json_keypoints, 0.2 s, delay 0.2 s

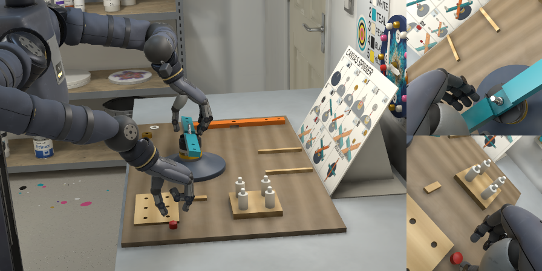R 397 -374 910, 1 0 -100, 96 28 1, 19, tips 15 23 124, 15 70 125, 6 44 75, -10 40 67, -22 39 59. L 444 -15 959, -19 -3 -98, -98 -3 19, 46, tips 15 -16 124, 21 -77 126, 4 -77 126, -12 -78 122, -28 -79 109. Base. Camera 408 -1687 1569, 4 93 -35, 100 -6 -4
{"right": {"points": [396.1, -374.5, 1030.2, 378.3, -379.3, 910.0, 415.5, -368.6, 910.3], "thumb": [15.1, 23.3, 124.1], "index": [15.4, 70.3, 125.5], "middle": [6.3, 43.7, 74.6], "ring": [-9.7, 40.4, 66.5], "little": [-21.7, 39.2, 59.2]}, "left": {"points": [466.0, -11.6, 1077.1, 411.3, -15.9, 965.5, 475.8, -14.2, 953.1], "thumb": [14.8, -16.4, 124.3], "index": [21.0, -77.2, 125.7], "middle": [3.7, -77.1, 125.8], "ring": [-12.5, -77.7, 121.8], "little": [-28.0, -79.3, 109.4]}, "base": [0.0, 0.0, 0.000]}

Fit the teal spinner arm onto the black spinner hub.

{"right": {"points": [396.3, -374.6, 1030.1, 378.5, -379.4, 909.9, 415.7, -368.7, 910.2], "thumb": [14.9, 22.7, 124.5], "index": [15.0, 70.1, 125.7], "middle": [5.5, 43.7, 74.2], "ring": [-9.7, 40.4, 66.8], "little": [-21.5, 39.2, 59.2]}, "left": {"points": [465.9, -12.1, 1076.9, 420.0, -16.0, 963.5, 467.0, -14.9, 954.5], "thumb": [14.9, -24.7, 124.3], "index": [20.9, -66.5, 125.7], "middle": [3.7, -66.4, 125.8], "ring": [-12.5, -68.9, 121.8], "little": [-27.3, -72.2, 109.4]}}
